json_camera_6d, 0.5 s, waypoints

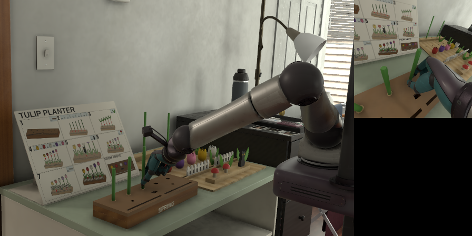R -100 192 1299, -50 84 22, -8 -29 95, 1, tips 18 35 123, 16 56 126, 7 45 63, -10 42 56, -22 42 51. Base. Camera 495, 5 -98 -17
{"arm": {"position": [-0.100, 0.192, 1.299], "rotation": [-0.863, -0.456, -0.215, -0.083, -0.293, 0.953], "gripper": 0.001, "thumb": [0.018, 0.035, 0.123], "index": [0.016, 0.056, 0.126], "middle": [0.007, 0.045, 0.063], "ring": [-0.010, 0.042, 0.056], "little": [-0.022, 0.042, 0.051]}, "base": [0.000, 0.000, 0.000]}

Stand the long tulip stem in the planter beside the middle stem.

{"arm": {"position": [-0.100, 0.193, 1.299], "rotation": [-0.864, -0.456, -0.215, -0.083, -0.293, 0.953], "gripper": 0.010, "thumb": [0.016, 0.030, 0.124], "index": [0.015, 0.064, 0.126], "middle": [0.006, 0.044, 0.069], "ring": [-0.010, 0.041, 0.062], "little": [-0.022, 0.040, 0.054]}, "base": [0.000, 0.000, 0.000]}
